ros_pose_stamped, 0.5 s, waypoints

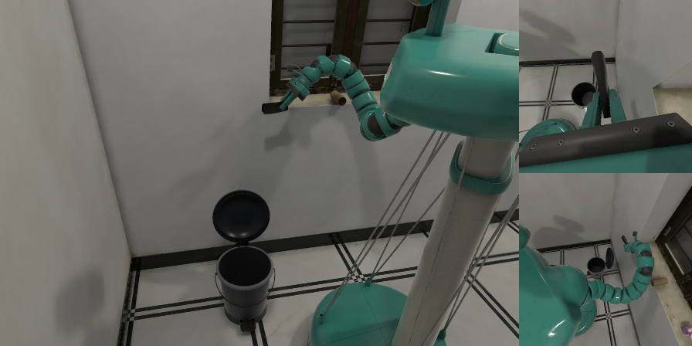R 631 -217 943, 47 51 -72, 80 -59 10, 15. Camera -69 1003 1457, 47 -71 -52, -83 -56 1
pose: {position: {x: 0.6307, y: -0.2171, z: 0.9426}, orientation: {x: -0.818, y: -0.437, z: -0.353, w: 0.125}}
gripper: {position: 0.0148}

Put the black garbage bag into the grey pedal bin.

pose: {position: {x: 0.7150, y: -0.0556, z: 0.8563}, orientation: {x: -0.810, y: -0.447, z: -0.303, w: 0.227}}
gripper: {position: 0.0146}
